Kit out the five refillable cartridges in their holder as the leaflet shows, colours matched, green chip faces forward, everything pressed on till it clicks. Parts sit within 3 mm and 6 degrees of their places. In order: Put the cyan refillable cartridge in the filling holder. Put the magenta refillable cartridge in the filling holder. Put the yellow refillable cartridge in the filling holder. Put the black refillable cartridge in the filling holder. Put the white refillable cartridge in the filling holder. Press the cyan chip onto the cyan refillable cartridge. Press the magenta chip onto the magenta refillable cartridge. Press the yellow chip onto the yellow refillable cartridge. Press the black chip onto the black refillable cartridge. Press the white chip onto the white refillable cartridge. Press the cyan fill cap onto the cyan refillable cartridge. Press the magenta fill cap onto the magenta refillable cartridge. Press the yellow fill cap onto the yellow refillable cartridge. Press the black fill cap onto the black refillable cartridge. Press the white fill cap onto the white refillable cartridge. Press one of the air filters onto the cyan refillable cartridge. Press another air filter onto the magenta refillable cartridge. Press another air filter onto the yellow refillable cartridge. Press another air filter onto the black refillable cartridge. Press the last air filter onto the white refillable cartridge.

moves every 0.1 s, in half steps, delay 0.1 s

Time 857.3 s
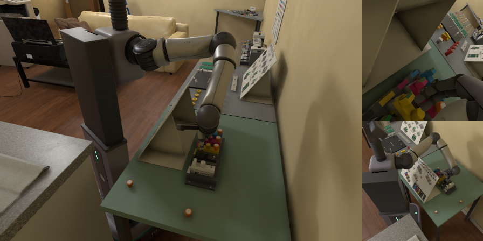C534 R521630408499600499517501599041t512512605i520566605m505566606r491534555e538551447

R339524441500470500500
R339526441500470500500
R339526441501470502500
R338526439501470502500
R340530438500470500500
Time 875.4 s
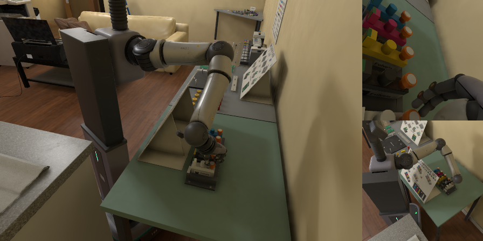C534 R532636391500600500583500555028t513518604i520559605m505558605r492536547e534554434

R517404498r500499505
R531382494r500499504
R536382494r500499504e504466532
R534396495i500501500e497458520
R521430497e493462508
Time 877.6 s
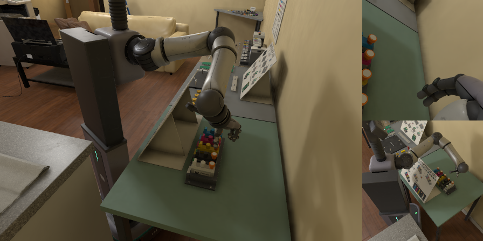C534 R538610389499600500583500555059t513503605i520575605m505575606r492534555e535545442

done
